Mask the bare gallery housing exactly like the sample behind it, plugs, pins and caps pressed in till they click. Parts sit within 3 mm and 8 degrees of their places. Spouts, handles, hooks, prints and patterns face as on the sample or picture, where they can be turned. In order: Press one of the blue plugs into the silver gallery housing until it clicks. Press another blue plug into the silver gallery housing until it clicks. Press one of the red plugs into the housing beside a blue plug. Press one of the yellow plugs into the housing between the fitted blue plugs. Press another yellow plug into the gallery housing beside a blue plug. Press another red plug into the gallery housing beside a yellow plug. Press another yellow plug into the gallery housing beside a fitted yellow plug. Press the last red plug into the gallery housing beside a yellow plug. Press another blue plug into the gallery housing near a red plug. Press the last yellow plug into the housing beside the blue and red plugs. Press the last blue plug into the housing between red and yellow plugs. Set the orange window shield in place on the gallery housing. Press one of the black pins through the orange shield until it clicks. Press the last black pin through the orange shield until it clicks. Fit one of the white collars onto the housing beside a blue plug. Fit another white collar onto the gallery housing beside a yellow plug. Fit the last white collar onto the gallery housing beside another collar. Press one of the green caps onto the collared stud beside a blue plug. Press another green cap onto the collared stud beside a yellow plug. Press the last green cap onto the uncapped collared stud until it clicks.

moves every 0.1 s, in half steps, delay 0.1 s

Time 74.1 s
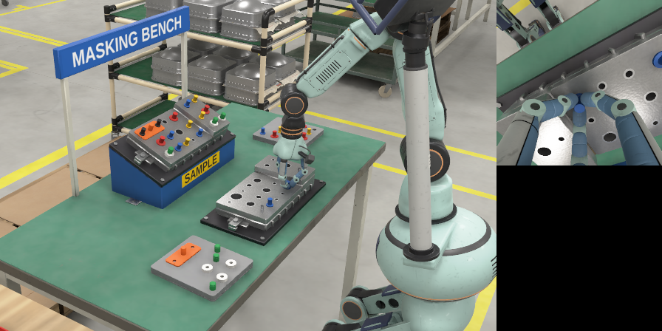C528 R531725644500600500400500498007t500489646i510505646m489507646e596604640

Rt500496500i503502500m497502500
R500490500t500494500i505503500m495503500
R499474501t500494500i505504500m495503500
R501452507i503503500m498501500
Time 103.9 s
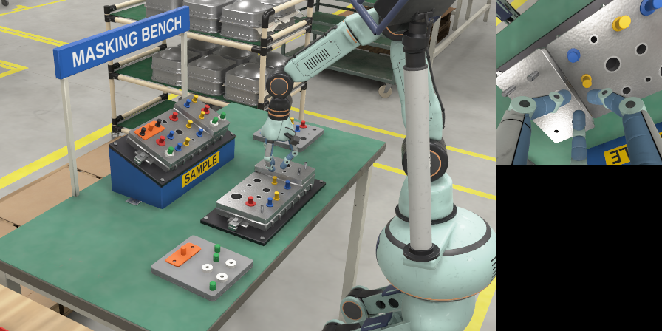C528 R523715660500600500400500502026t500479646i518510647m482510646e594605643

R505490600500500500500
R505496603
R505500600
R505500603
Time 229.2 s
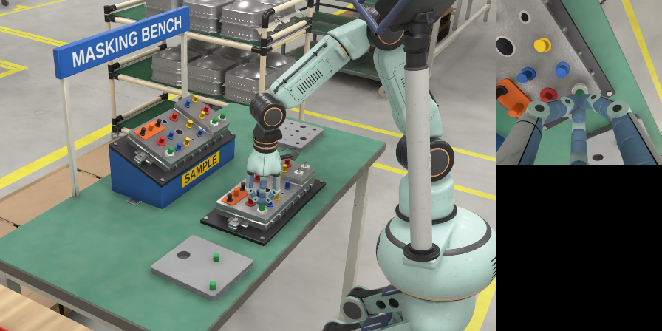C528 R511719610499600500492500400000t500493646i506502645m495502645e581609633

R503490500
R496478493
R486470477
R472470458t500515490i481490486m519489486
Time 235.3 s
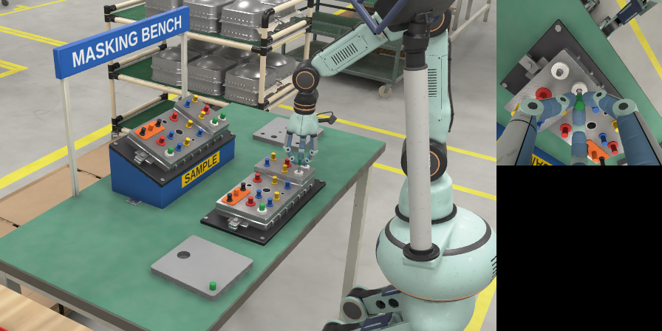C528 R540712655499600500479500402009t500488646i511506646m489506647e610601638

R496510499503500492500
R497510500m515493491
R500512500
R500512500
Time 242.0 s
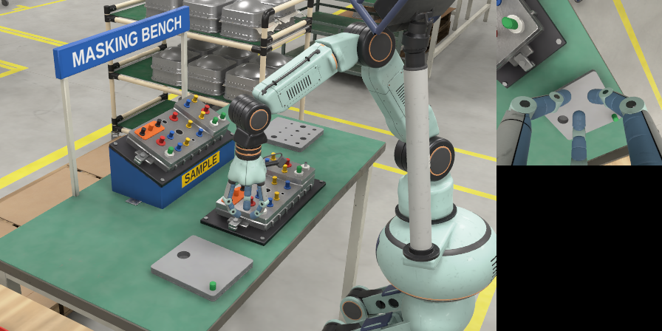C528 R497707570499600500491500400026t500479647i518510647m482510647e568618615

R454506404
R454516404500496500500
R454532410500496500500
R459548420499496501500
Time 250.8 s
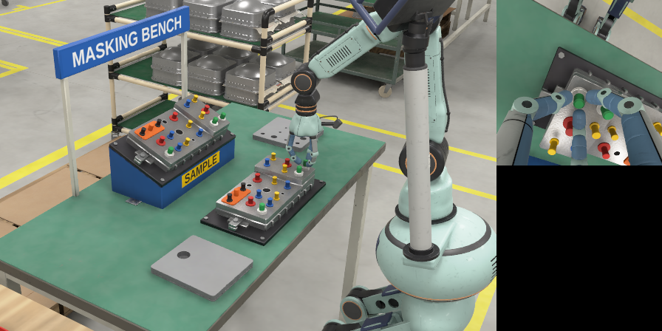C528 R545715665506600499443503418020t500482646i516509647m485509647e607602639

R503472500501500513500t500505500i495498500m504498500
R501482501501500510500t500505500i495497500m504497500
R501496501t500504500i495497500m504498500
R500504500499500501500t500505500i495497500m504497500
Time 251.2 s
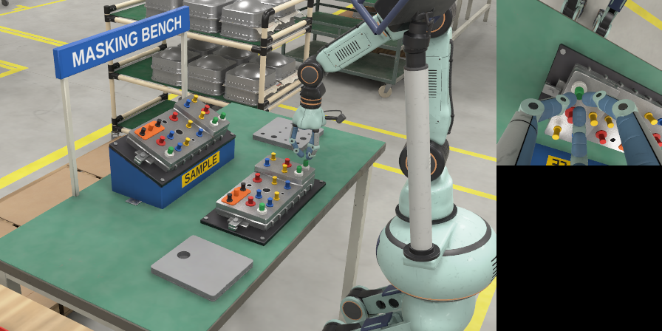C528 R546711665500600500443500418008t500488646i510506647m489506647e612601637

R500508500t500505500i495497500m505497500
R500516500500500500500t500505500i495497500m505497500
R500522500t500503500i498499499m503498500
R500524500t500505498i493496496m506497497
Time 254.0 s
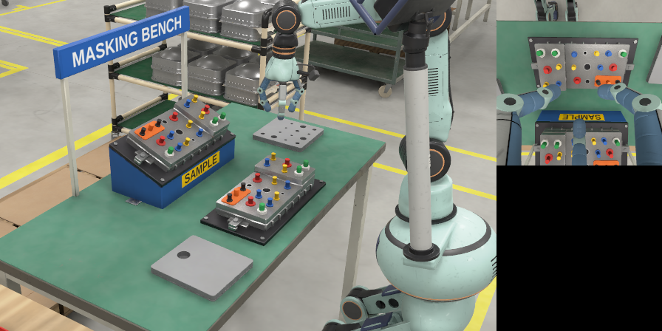C528 R523669644499600500413500450055t500465646i530518646m469518646e609601639

hold
hold
hold
hold
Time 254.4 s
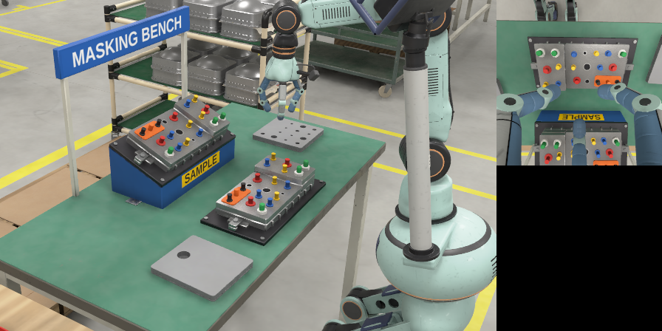C528 R523670644499600500413499450055t500465646i530518646m469518646e609601639

hold
hold
hold
hold
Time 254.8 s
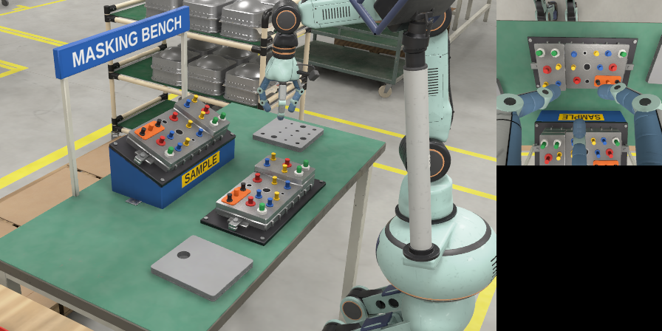C528 R523670644499600500413499450055t500465646i530518646m469518646e609601639

done
